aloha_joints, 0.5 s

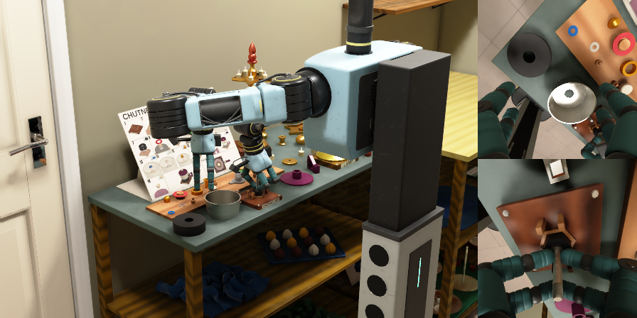R joints 72 9 -102 89 -107 89 -85, 377 -18 31, -5 -24 -97, 98 -20 0, 5, tips 19 -10 109, 19 11 110, -19 5 106, -19 -5 106. L joints 83 58 -96 120 -100 81 20, 402 200 129, 1 0 -100, 74 -68 0, 101, tips 18 59 131, 19 -59 131, -19 -59 131, -19 59 131. Torso joints 737. Base. Camera -919 1445 887, 64 -67 -36, -73 -69 -1
[1.441, 1.010, -1.674, 2.092, -1.745, 1.419, 0.357, 0.91, 0.018, 0.059, 0.131, 0.019, -0.059, 0.131, -0.019, -0.059, 0.131, -0.019, 0.059, 0.131, 1.252, 0.164, -1.788, 1.554, -1.871, 1.551, -1.479, 0.04, 0.019, -0.010, 0.109, 0.019, 0.011, 0.110, -0.019, 0.005, 0.106, -0.019, -0.005, 0.106, 0.737, 0.000, 0.000, 0.000]

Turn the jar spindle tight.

[1.442, 1.010, -1.674, 2.089, -1.744, 1.419, 0.355, 0.91, 0.018, 0.059, 0.131, 0.019, -0.059, 0.131, -0.019, -0.059, 0.131, -0.019, 0.059, 0.131, 1.104, 0.258, -1.598, 1.530, -1.780, 1.492, -0.325, 0.00, 0.019, 0.006, 0.094, 0.019, -0.012, 0.087, -0.019, -0.012, 0.089, -0.019, 0.012, 0.089, 0.736, 0.000, 0.000, 0.000]
